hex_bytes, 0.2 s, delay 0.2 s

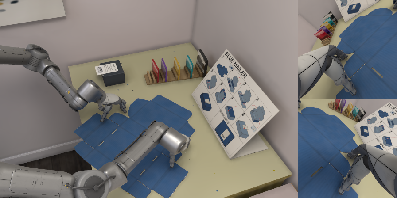R 121 1055 719, -3 100 -6, 44 7 90, 104, tips 9 -10 133, 25 112 135, 6 112 135, -11 113 131. L -164 1054 940, -6 100 -4, -77 -7 -64, 104, tips 9 10 133, 25 -112 135, 6 -112 135, -11 -113 131. Base. Camera 1074, 0 71 71, 100 -1 0

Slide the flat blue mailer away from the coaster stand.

7FD7FB81C8008008000008008008008008008008008008008008008007FF7FA812800800800000800800800800800800800800800800800800800800800
